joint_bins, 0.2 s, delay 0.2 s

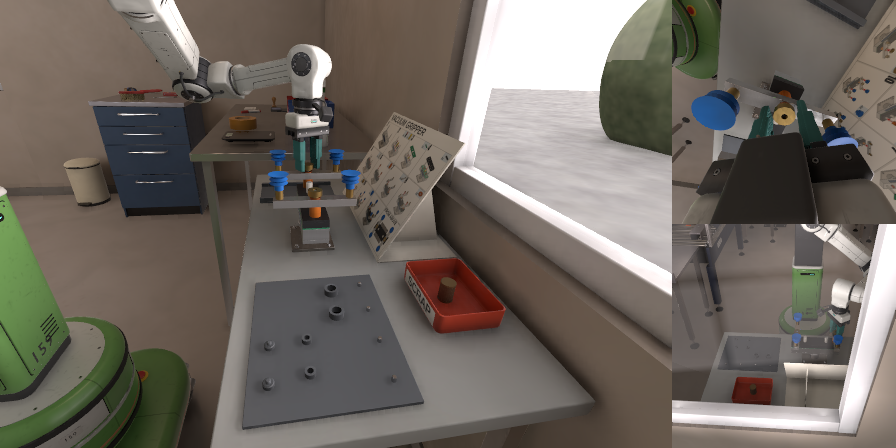R joints -93 55 97 120 -56 -102 -148, 629 126 165, 0 0 -100, 85 53 -1, 36. Torso joints 561. Base. Camera 564 -649 395, 16 88 -45, 99 -16 3

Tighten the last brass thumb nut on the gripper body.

128 128 128 128 128 128 128 1 128 128 128 128
